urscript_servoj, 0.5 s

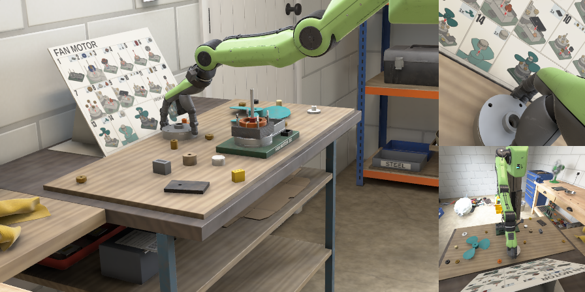R joints 45 8 39 -47 10, 708 -260 37, 0 0 -100, 97 -23 0, 85, tips 16 -2 125, 23 99 126, 6 98 125, -10 41 59. Torso joints 790. Base. Camera -74 1239 491, 39 -87 -29, -92 -40 -4
servoj([0.7771, 0.1396, 0.6763, -0.8236, 0.1696])
rq_move(28)
set_thumb([0.016, -0.002, 0.125])
set_index([0.023, 0.099, 0.126])
set_middle([0.006, 0.098, 0.125])
set_ring([-0.010, 0.041, 0.059])
set_torso([0.790])
set_base([0.000, 0.000, 0.0000])

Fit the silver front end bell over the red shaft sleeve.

servoj([0.5859, 0.2047, 1.2207, -1.1786, 0.2892])
rq_move(68)
set_thumb([0.015, 0.028, 0.125])
set_index([0.022, 0.088, 0.128])
set_middle([0.006, 0.081, 0.124])
set_ring([-0.010, 0.041, 0.057])
set_base([0.000, 0.000, -0.0001])
